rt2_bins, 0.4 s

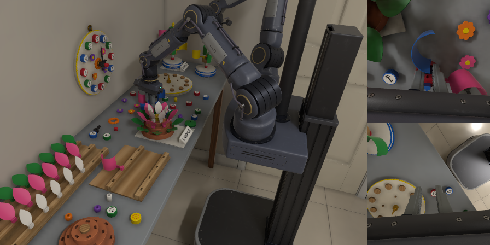R 333 -381 201, 0 0 -100, -85 53 0, 25. L 533 -29 33, 0 0 -100, 95 -31 0, 13. Base. Camera 51 1056 680, 24 -81 -53, -95 -31 4

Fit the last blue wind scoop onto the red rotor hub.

0 128 128 128 128 128 128 198 128 127 129 128 128 128 191 128 128 128
